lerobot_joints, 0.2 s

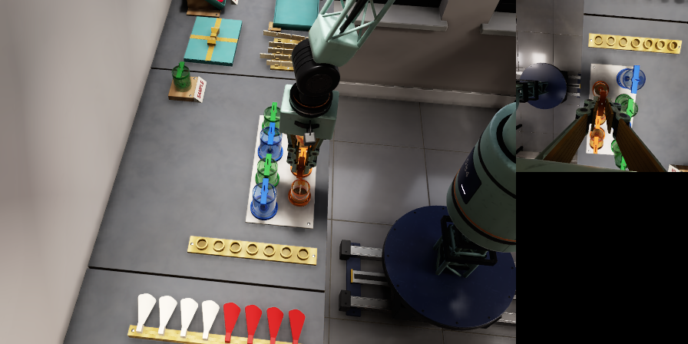R joints -10 31 127 -2 22 -74, 610 95 963, 0 -2 -100, 100 -7 0, 17. Torso joints 159. Base. Camera 650 799 1979, 5 -55 -84, -99 -10 0
{"j1.pos": -9.8, "j2.pos": 30.8, "j3.pos": 127.4, "j4.pos": -2.4, "j5.pos": 21.7, "j6.pos": -74.1, "grip.pos": 10, "t1.pos": 158.6, "forward.pos": 0.0, "left.pos": 0.0, "turn_left.pos": 0.0}

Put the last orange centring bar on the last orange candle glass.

{"j1.pos": -11.0, "j2.pos": 31.7, "j3.pos": 128.2, "j4.pos": 0.1, "j5.pos": 19.9, "j6.pos": -78.6, "grip.pos": 7, "t1.pos": 158.6, "forward.pos": -0.2, "left.pos": 0.0, "turn_left.pos": 0.0}
